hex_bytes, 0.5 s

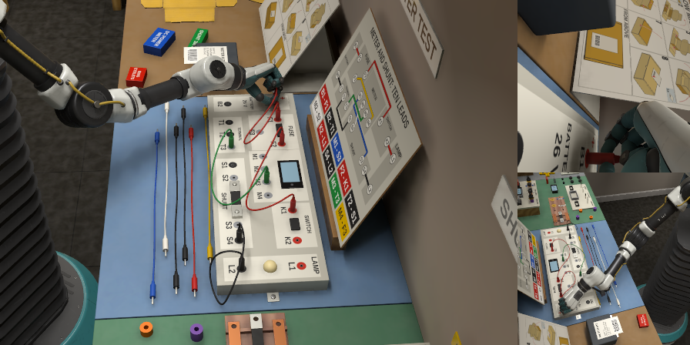R 88 1083 1391, 71 68 -16, 38 -19 90, 0, tips 13 38 105, 19 56 108, 7 46 63, -10 43 56, -22 42 51. Base. Camera 1131, 2 69 72, 100 -3 0

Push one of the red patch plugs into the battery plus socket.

7C085F6A6800800800E207DD64F8EF7A29BF8F27F47F48828027E88638097E6862800800800
